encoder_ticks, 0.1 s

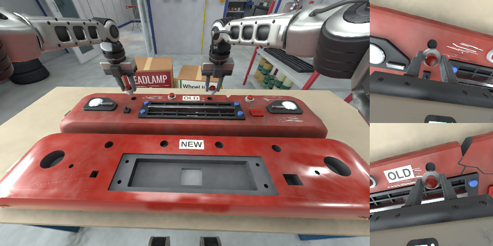R joints 107 9 -121 47 -62 76 -147, 617 -119 65, 12 -1 -99, -2 -100 1, 37. L joints 107 23 -122 48 117 -78 17, 620 244 64, 10 0 -100, -3 -100 0, 37. Torso joints 420. Base. Head 0 45. Camera 122 0 349, 71 0 -71, 0 -100 0
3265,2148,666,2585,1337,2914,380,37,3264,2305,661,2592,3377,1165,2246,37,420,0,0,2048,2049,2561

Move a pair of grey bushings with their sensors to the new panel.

3329,2225,660,2791,1319,2879,485,0,3330,2402,652,2804,3342,1190,2346,27,419,0,0,2048,2048,2561
